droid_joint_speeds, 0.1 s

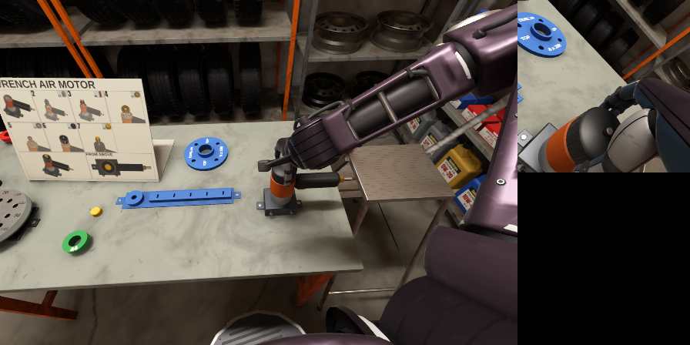R joints 129 45 -147 139 46 -60 113, 423 -170 171, -1 0 -100, 99 -13 -1, 62, tips 14 2 105, 20 77 105, 5 77 105, -9 35 49, -19 35 45. Torso joints 719. Base. Camera 123 -23 583, 59 -17 -79, -28 -96 0

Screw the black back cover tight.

[0.14, 0.56, -0.15, -0.32, 0.44, 1.31, -2.37, 0.23, 0.000, 0.000, 0.000, 0.000, 0.000, 0.000, 0.000, 0.000, 0.000, 0.001, -0.017, 0.015, -0.001, 0.014, 0.015, 0.001, 0.000, 0.000, 0.00]
